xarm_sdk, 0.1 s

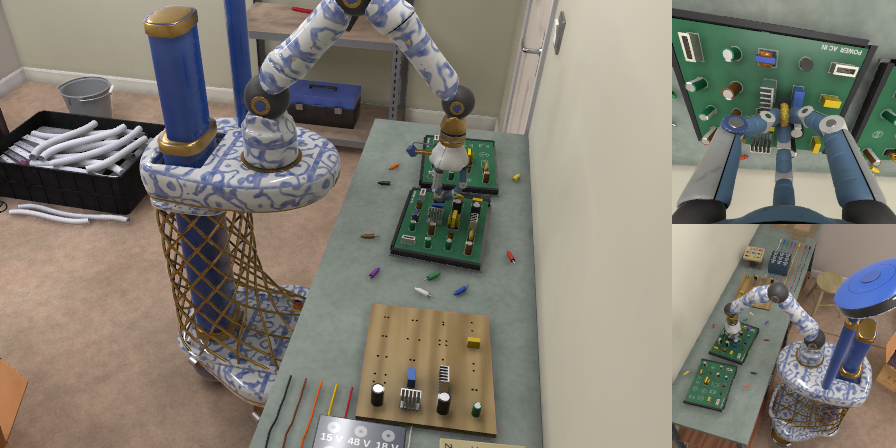R 508 -16 89, -3 -2 -100, 44 90 -3, 6, tips 0 -10 146, 10 6 146, -10 6 146. Base. Camera 515 -1279 940, -17 78 -61, 98 22 0
arm.set_servo_cartesian([508.0, -16.0, 89.3, -178.5, -0.9, 153.7])
arm.set_gripper_position(35)
arm.move_thumb(0.0, -10.2, 146.0)
arm.move_index(9.7, 5.6, 145.9)
arm.move_middle(-10.0, 5.6, 145.7)
base.move(0.0, 0.0, 0.0)

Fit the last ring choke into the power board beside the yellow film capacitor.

arm.set_servo_cartesian([517.5, 38.5, 89.1, -178.8, -1.0, 153.7])
arm.set_gripper_position(0)
arm.move_thumb(0.0, -4.4, 143.0)
arm.move_index(1.6, 0.6, 141.1)
arm.move_middle(-1.5, 1.3, 140.9)
base.move(0.0, -0.1, 0.0)
